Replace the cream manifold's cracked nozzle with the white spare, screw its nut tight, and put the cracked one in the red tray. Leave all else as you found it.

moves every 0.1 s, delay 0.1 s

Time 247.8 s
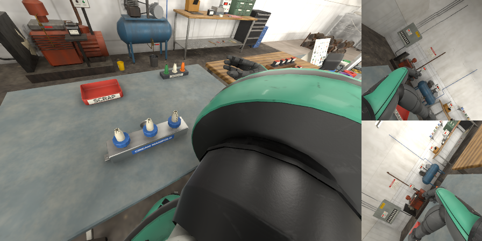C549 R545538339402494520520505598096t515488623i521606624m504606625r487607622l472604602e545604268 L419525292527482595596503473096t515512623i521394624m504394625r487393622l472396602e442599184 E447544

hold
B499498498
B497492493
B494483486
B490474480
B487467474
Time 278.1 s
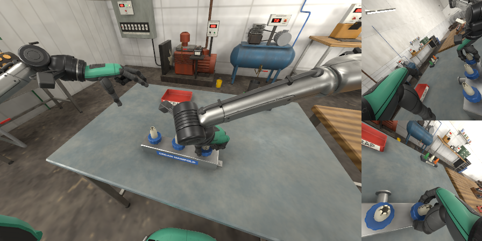C544 R521587304500600500570500571044t515518625i523577626m506576626r490540565l479539559e581507277 L457553339541589519420545462096t515512623i524395624m506394625r490460566l479461560e380549254 E507535

R500499499500448501500i499485497r500500497e543497475
R500499499500445501500t502528492i499483496m500483495r500500497l501501498
R499499499501444501500l501501498e548507466
R499499498501444501500r500500497l501501498
R499499498500444501500i498484497l500500498e535507467
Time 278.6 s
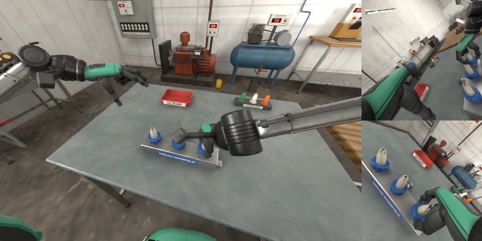C544 R521587304500600500487500599042t515518624i524575625m506575625r490540561l479540555e601507265 L457553339541589519420545462096t515512623i524395624m506394625r490460566l479461560e380549253 E507535

R499499498500450501500r500501497l500500498e522498474
R499499498500458501500
R499499498500464501500l500501498
R499499498500466501500e508513497
R499498499500465501500r499501499e511531502
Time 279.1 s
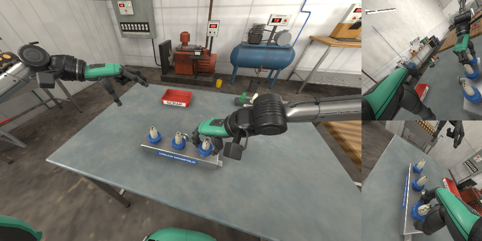C544 R521587304501600500421500561042t514518624i524575625m506575625r491541558l479541552e612508254 L457553339541589519420545462096t515512623i524395624m506394625r490460566l479461560e380549253 E507535

R499498499500464501500e511542507
R500499499499460500500e505545511
R500499499499453500500t503530492r500501499l500501499
R500499499500446500500
R500499498500444501500e475515530
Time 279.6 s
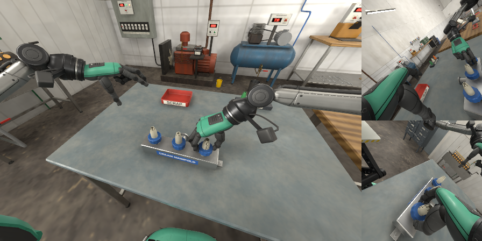C544 R521587304500600500400500495042t515518624i524575625m506575625r490542556l478542551e613525259 L457553339541589519420545462096t515512623i524395624m506394625r490460566l479461560e380549253 E507535

R500499499500444501500
R500499499500444500500e462505533
R500499499501444500500
R500499499501444500500e458498527
R500499499501446499500e460493522
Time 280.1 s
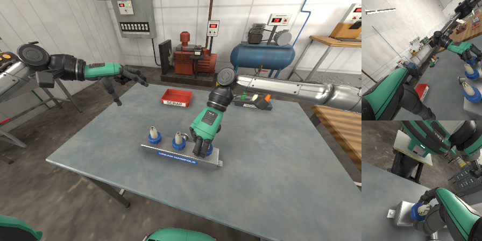C544 R521587304499600500448499415042t515518624i524575625m506574625r490542556l478542551e598531274 L457553339541589519420545462096t515512623i524395624m506394625r490460566l479461560e380549253 E507535

R500499499501450499500
R500499499500463499500t501515497i499492499m500492498e472493512
R501499500500480499500t499500500i499500500m500501500
R501499500501492499500t498499500i500501500
R501499500501498499500t498499500i500502500m500502500
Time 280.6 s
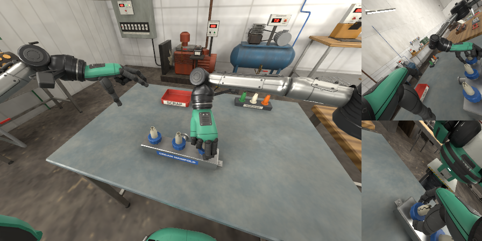C544 R521587304499600499508499400045t516516624i524576626m506575626r490542556l478542551e583529282 L457553339541589519420545462096t515512623i524395624m506394625r490460566l479461560e380549254 E507535

Rt499499500i500502500m500502500
Rt500498500i500503500m500503500
Rt500494500i500506500m500507500r500500503l501498502
Rt500495500i500505500r500499504l500499503
Rt500497500r500497505l501498506
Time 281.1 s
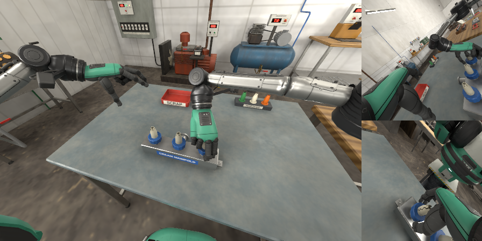C544 R521586304500600500509500400054t515511624i524581626m506581626r490542557l479541552e582528282 L457553339541589519420545462096t515512623i524395624m506394625r490460566l479461560e380549254 E507535

R500500500500501500500t500501500m500501500r500499506l500499503
R500500500500514500500t500501500
R500500499500531500500r500501503l500499503
R501500499500545500500r500500502e533503485
R501499499500551500500r500500502
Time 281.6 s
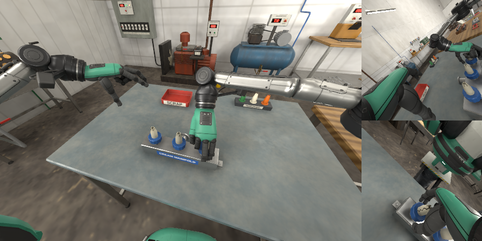C544 R521587304500600500482500402057t515511624i524583626m506583626r490541564l478539557e586529281 L457553339541589519420545462096t515512623i524395624m506394625r490460566l479461560e380549254 E507535

R501499500500554501500l500500502e541498475
R500499500500555501500r500500501
R500499499499556501500e539493468
R500499499499556501500
R500499499500555501500
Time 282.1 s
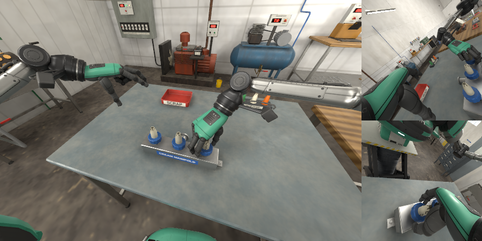C544 R521587304501600500410500457057t515511624i524583626m506583626r490540566l478539560e605528269 L457553339541589519420545462096t515512623i524395624m506394625r490460566l479461560e380549254 E507535

R500499499500554501500e524481469
R499499499500549501500e514472476
R499499499500542501500
R499498499501538500500
R500500499500536500500e494471494
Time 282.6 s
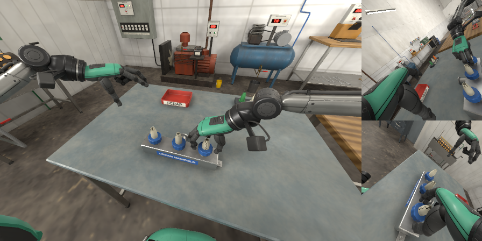C544 R521587304500600499408500538057t515511624i524583626m506583626r490540566l478539560e615518256 L457553339541589519420545462096t515512623i524395624m506394625r490460566l479461560e380549254 E507535

R500500499500536500500
R500500500500536499500
R499500500500540499500
R499499500500546500500e480495520
R499499500500552500500
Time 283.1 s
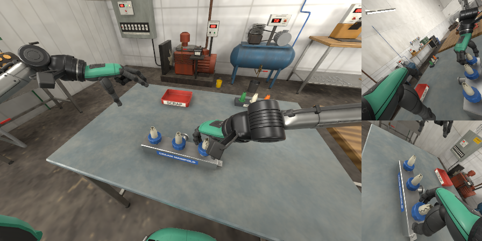C544 R521587304500600499450500587057t515511624i524583626m506583626r490540566l478539560e611509256 L457553339541589519420545462096t515512623i524395624m506394625r490460566l479461560e380549254 E507535

R500499501500555500500e460490533
R500500500500556499500
R500500500500556499500e450493533
R499501499499553499500
R499500500499549499500
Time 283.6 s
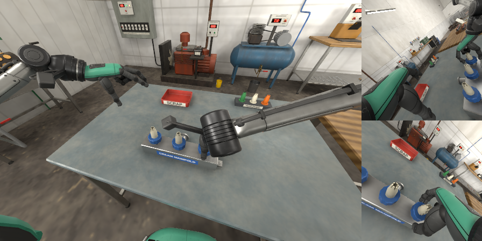C544 R521586304498600501541500591057t515511624i524583626m506583626r490540566l478539560e593506271 L457553339541589519420545462096t515512623i524395624m506394625r490460566l479461560e380549254 E507535

R500500499499538499500t500506500i500495500m500494500e470505516
R500500499499522499500t500511500i500489500m500488500
R500500499499509499500t500512500i500488500m500487500
Rt500501500i500500499m500499500
R500500498499491500500t501508499i499498499m500497498r500500498l501500498
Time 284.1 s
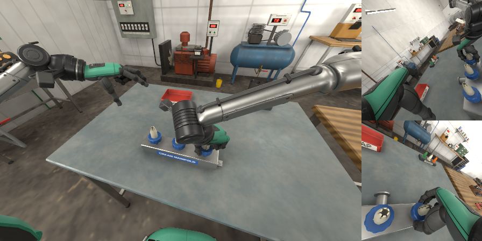C544 R521586304499600501577500564044t515516625i524576626m506576627r490540566l478539560e580507278 L457553339541589519420545462096t515512623i524395624m506394625r490460566l479461560e380549254 E507535

R499500498499474500500t502517497i499495499m500493497r500500497
R500499499500459500500t501520496i499491499m500490497l501500497e531493483
R500499499500449500500i499490499m500489497r500500497l501500497
R500499499501445500500t500521495i499487498m500486496r500500497e547500471
R500498499501444501500r500500497l501500498
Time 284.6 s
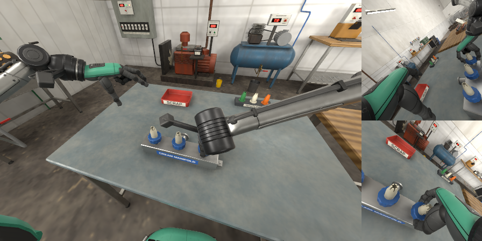C544 R521586304500600500529500596043t516519624i523577625m506577626r490540563l479539556e590505272 L457553339541589519420545462096t515512623i524395624m506394625r490460566l479461560e380549254 E507535

R500498499500445501500r500500497l500500498e546508464
R500498499500446501500
R499498498500449501500r500500497l500500498e524502473
R499498499500456501500
R500498499500461501500e507496489
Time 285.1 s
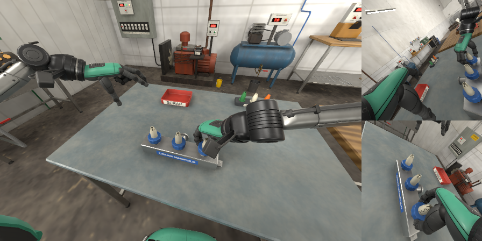C544 R521586304501600499441501581043t514519624i524576625m507577625r491540559l479539553e610509257 L457553339541589519420545462096t515512623i524395624m506394625r490460566l479461560e380549253 E507535

R499497499501464501500r499501498l500501499e508509495
R499497500501465501500e509523501
R500497500500464501500
R500497499500462501500t503522495i499490498m499488497r500502499l500501499
R500497499500456501500
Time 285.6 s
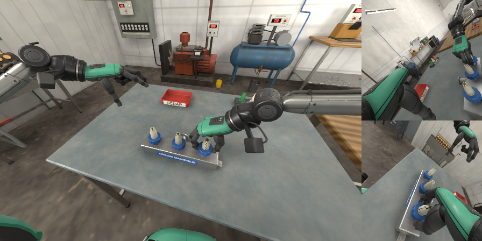C544 R521587304500600500405500530043t514518624i524575625m507576625r490541557l479540552e614515255 L457553339541589519420545462096t515512623i524395624m506394625r490460566l479461560e380549253 E507535

R500497499500450500500e487522523
R500497499500445500500
R499497499501444501500e469510533
R499497499500444501500
R499497499501444500500
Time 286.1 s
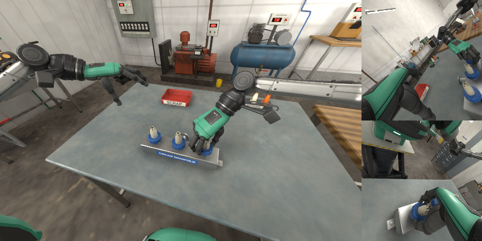C544 R521586304500600500416500445043t516518624i523576625m505576626r490542556l478541551e606525267 L457553339541589519420545461096t515512623i524395624m506394625r490460566l479461560e380549253 E507535

R499497499501444500500e459503528
R499497499500445500500
R500497499500449499500e462497519
R500497499501457499500
R500499499501474499500
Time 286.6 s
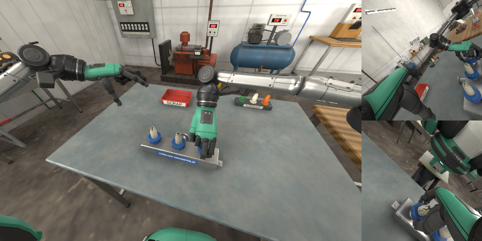C544 R521585304498600499494499400043t516518624i524575625m506575626r490542556l478541551e587528280 L457553339541589519420545462096t515512623i524395624m506394625r490460566l479461560e380549253 E507535

R500500500501490499500t499523495l500501500
hold
hold
R501500500500500499500
Li500502501
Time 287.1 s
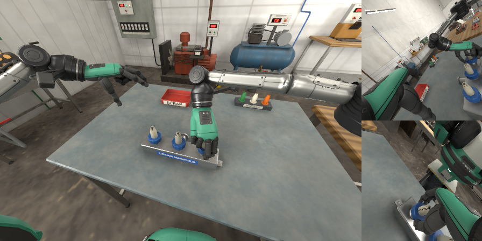C544 R521585304499600500509500400043t514518624i524575625m506576626r490543556l478542551e582527282 L457553339541589519420545462096t515512623i524395624m506394625r490460566l479461560e380549254 E507535

R501500500 Lt500494501i500509501m500506500
R502499500 L500500500501501500500t500489501i500514501m500512500
R502494500 Lt500489501i500512500m500512500
R501486500500501500500e502491498 L500499500500500500500t500488500i500510499m500512500
R500476500500505500500e503487497 L500499499t500487500i500511500m500512500
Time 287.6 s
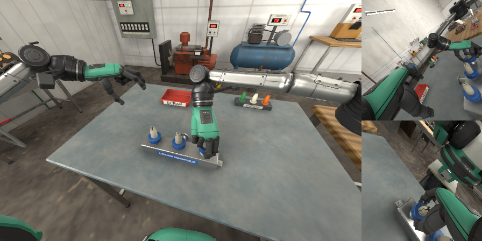C544 R522584304500600500509500400043t514518624i524575625m506576626r490543556l478542551e582527282 L457553339541589520419546463079t515501624i524409625m506405625r490460566l479461560e380550254 E507535

R500468500500511500500e507486495 Lt500487500i500512500m500512500
R501466501500515500500e509486494 Lt500494500i500506500m500511500
R502470502500517500500e511489493 Lt500496500i500504500m500505500
R504479506500518500500e510492494 Lt500497500m500503500
R505490509500519500500e511497494 Lt500496500
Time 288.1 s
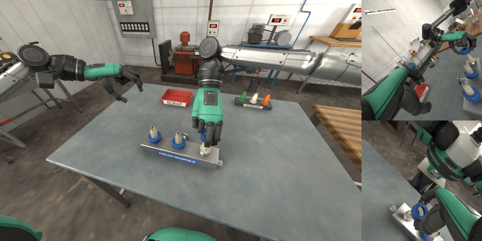C544 R522569305500600500487500401043t514518624i524575625m506576626r490543556l478542551e586520280 L457553339541589519419545462053t515488624i524421625m506420625r490460566l479461560e380549254 E507535

R507498512500520500500e511501495 Lt500496500i500502500m500503500
R508501513500520500500e511502495 Lt501486498i499508499m500508498r500500497l500500498
R509502514499520500500e511501494 Lt500496500i500502500m500502500r500500499l500500499
R508502513500520500500 Lt500502500i500498500m501498500r500500501
R508502513500520500500 Lr500500502l500500501
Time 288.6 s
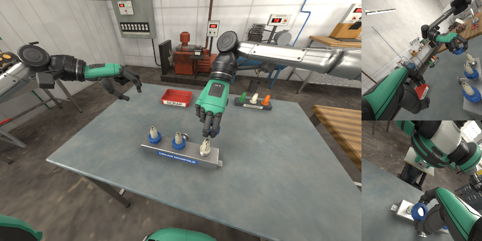C544 R526569311500600499454500411043t514518624i524575625m506576626r490543556l478542551e591520277 L457553339541589519419545462038t516479624i523426625m506425625r490460565l479461559e380549254 E507535

R508502513500519500500
R508501513500519501500 Lm500499500
R507502513501520500500e511499493
R508502513500520500500e511498492
R508502513500520500500
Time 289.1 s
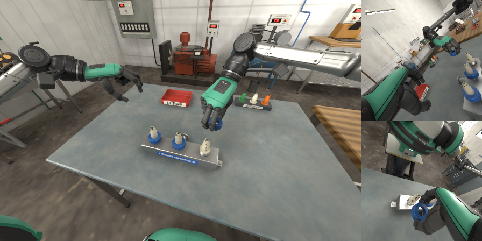C544 R530570318500600500426500432043t514518624i524575625m506576626r490543556l478542551e596521274 L457553339541589519419545462048t515484624i524422625m507422625r490460566l479461560e380549253 E507535

R507505512500520500500t502522495m501488496 L505500497
R506512510501520500500 L514502493
R505520509501520500500 L525503486500501501500
R505526508500520500500e512508492 L535504481499502501500
R505530507500519500500e511507492 L543505477499502501500
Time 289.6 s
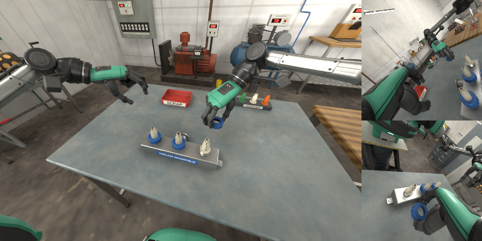C544 R533576324500600500408500462043t514518624i524575625m507576625r490543556l478542551e602523270 L464554336540589519419545463048t515485624i524422625m507422625r490460566l479461560e380550254 E507535

R504530506500519501500e511508492 L547507474499502502500
R504530506501520501500e512508490 L549507473500502502500
R504530506500520500500e510507491 L549507472500502501500
R504527506500518500500 L549507472500502501500
R503524505500516500500 L549508473499502501500
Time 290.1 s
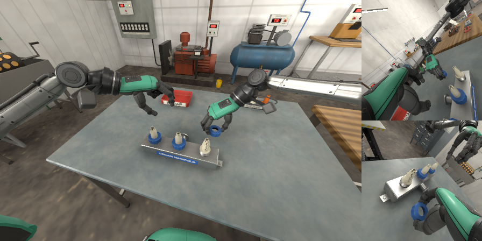C544 R535592327500600499400500495043t514518624i524575625m507576625r490543556l478542551e607527266 L488558323539591517416542465048t515485624i524422625m507422625r490460566l479461560e385554261 E507535

R502520504501511500500 L549509474499502501500
R501517502501507500500 L549511473500503501500
R500515501t503522495 L546512474
R500515500 L541511477500502501500
R500512500 L533510481
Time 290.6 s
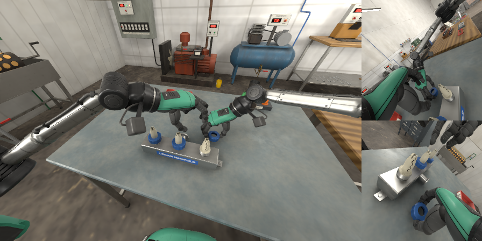C544 R535601329500600500400500510043t515518624i524575625m507576625r490543556l478542551e609530265 L512563310537592514414540468048t515485624i524422625m507422625r490460566l479461560e398563273 E507535

L524508487500501501500
L514504492
L505501496
hold
hold
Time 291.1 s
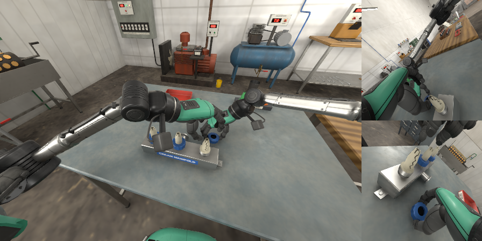C544 R536603329500600500400500510043t516518624i524575625m507576625r490543556l478542551e608532266 L521566305536592514413539469048t515485624i524422625m507422625r490460566l479461560e407568279 E507535

hold
hold
hold
L500500500
R499499500
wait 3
R500500499500501500500t501516497i499493499m499492498 L500507500
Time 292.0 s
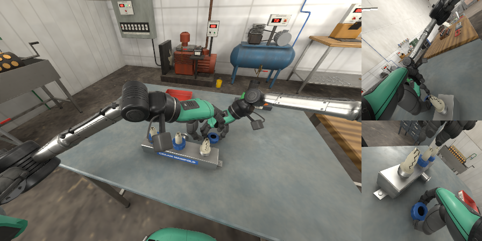C544 R535603329500600500400500510043t516518624i524575625m507576625r490543556l478542551e608532266 L521566305536592514413539469048t515485624i524422625m507422625r490460566l479461560e407568279 E507535

Rt500505500i500498500m500498500 L501514500
Rt500499500i500501500m500501500 L501521500
R500499500500499500500t500499500i500501500m501501500 L501523500
Rt500499500i500502500m500502500 L501523500499500500500
R500498500500500500500t500498500i500502500m500502500 L501519500t500497500i500503500m500503500
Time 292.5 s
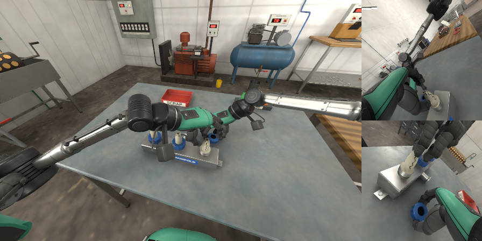C544 R535603329500600500400500510047t515515625i524577625m507577626r490543556l478542551e608531266 L521575305536592514413539469048t515485624i524422625m507422625r490460566l479461560e406570276 E507535

R500491500500502500500t500494500i500506500m500506500r500499502l500499501e502492497 L500516499t500492500i500508500m500508500
R501482500501504501500l501498503e504488495 L500513499t500488500i500512500m500512500
R503475502502507501500t500496500r500498506l501498506 L500508499t500489500i500512500m500512500
R506473505502510502500t500504500i500497500m500496500r500498509l501498507 Lt500490500i500512500m500512500
R514477512503513502500t500507500i499497500m499497500r500499507 Lt500501500i500504500m500503500
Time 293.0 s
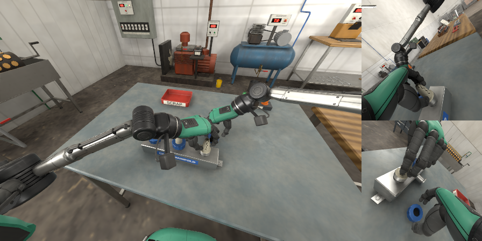C544 R536596329499600502401498517058t515510625i524583625m507583626r490541560l479540555e610528264 L522581305536592513413539468025t515475624i524435625m507434625r490460566l479461560e405573273 E507535

R521483518503516503500t500503500i500498500 Lt500498499i500499499m500498499r500500499l500500499
R526487521503518503500t500502500i500499500m500498500 Lt501493498i499499499m500498499r500500497l501500497
R527487523504518503500t500505499i500496500m500496499r500500499l500500499e509494487 Lt501490498i499501499m500501499
R527487523504518503500t500502500i500499500m500499500r500500501l500500501e507493489 Lt501493498i500501499m500501499r500500497
R526487523504518503500t499500500i500499500e505492491 Lt500494499i500502500m500502500r500500497l500500498
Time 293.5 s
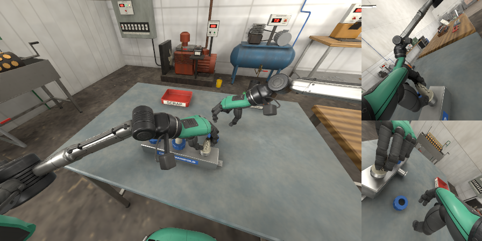C544 R547587339495599509410492544046t515517624i524578625m506577625r490540565l479539559e615525258 L521581305536592513413539468022t515473624i523436625m507436624r490460564l479461557e405573273 E507535

R527488523504518503500m500501500r500500501l500500501 Lt501494499i500503500l500500498
R526488522504518503500t500498500 Lt501492499m500503500r500500497l500500498
R526488522504518502500t500499500 Lt501490498i499505499m499504499r500500497l501499498
R526487523504518502500 Lt501488498m499504499l501499498
R526487523504518503500 Lr500499498l500499498
